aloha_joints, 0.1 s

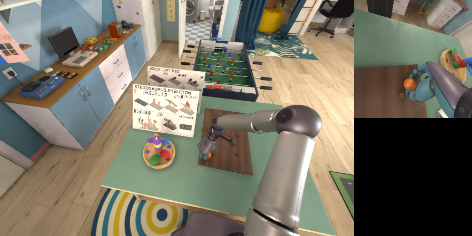R joints 5 62 33 87 -17 53 -121, 475 160 28, 23 -14 -96, -83 49 -26, 28, tips 15 24 124, 24 67 125, 6 67 125, -10 40 65, -21 39 58. Torso joints 683. Base. Camera 6 171 811, 63 24 -74, 36 -93 0
[0.081, 1.082, 0.575, 1.522, -0.294, 0.929, -2.111, 0.30, 0.015, 0.024, 0.124, 0.024, 0.067, 0.125, 0.006, 0.067, 0.125, -0.010, 0.040, 0.065, -0.021, 0.039, 0.058, 0.683, 0.000, 0.000, 0.000]

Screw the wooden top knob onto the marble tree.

[0.083, 1.074, 0.578, 1.525, -0.291, 0.934, -2.109, 0.13, 0.017, 0.042, 0.119, 0.023, 0.060, 0.123, 0.006, 0.058, 0.122, -0.010, 0.040, 0.062, -0.020, 0.039, 0.056, 0.683, 0.000, 0.000, 0.000]
